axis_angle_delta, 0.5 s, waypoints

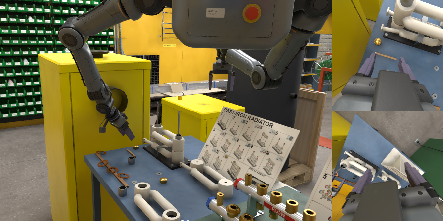R 534 6 347, 0 0 -100, 0 -100 0, 94. L 382 443 114, 46 -35 -81, -64 -76 -3, 66. Base. Camera -940 15 608, 95 17 -26, 18 -98 3

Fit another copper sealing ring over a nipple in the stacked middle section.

right position: 0.0 0.0 0.0
left position: -0.2 13.4 -6.0; rotation: 0.54 0.37 0.76 8.5
base: 0.0 0.0 0.0
